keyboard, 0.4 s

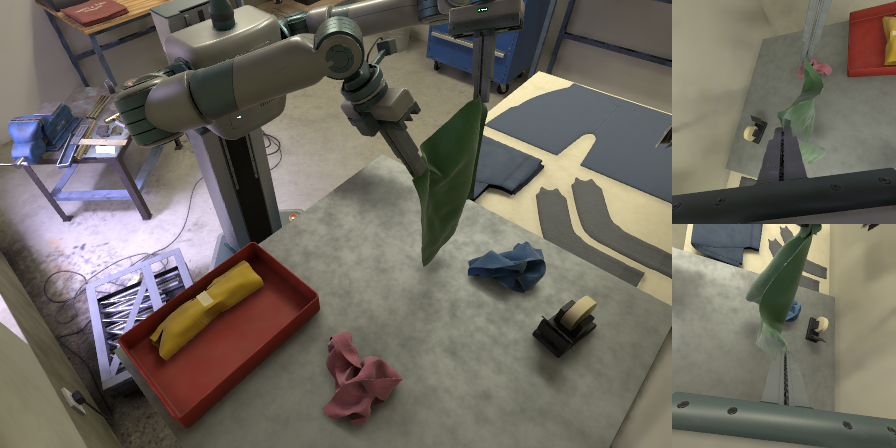R 120 508 606, 50 86 -3, 60 -38 -70, 2. L 260 457 750, -5 78 -63, -86 29 42, 2. Base. Camera 887, -4 73 68, 100 5 0

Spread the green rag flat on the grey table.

R> a6 r19 k6 j3 z3 L> d1 f12 w3 e10 l6 x2
